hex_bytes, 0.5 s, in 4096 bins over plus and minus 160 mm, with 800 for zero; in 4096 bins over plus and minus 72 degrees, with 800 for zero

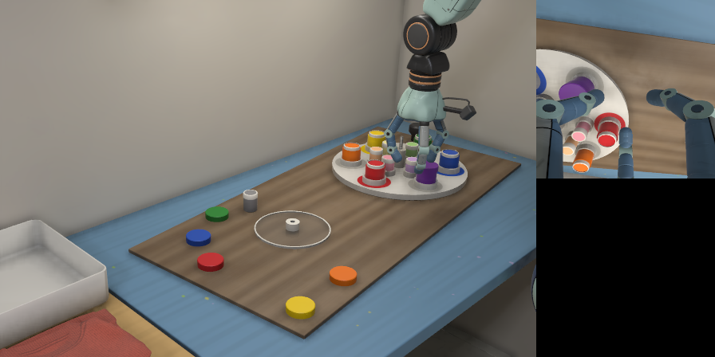R 301 520 1265, 0 100 1, -88 0 -47, 58, tips 0 -37 146, 31 19 147, -32 19 147. Base. Camera 628, 1 41 91, 100 -1 0

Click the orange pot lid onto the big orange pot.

B2DD42888800800800977800800800800800800800800800800800800
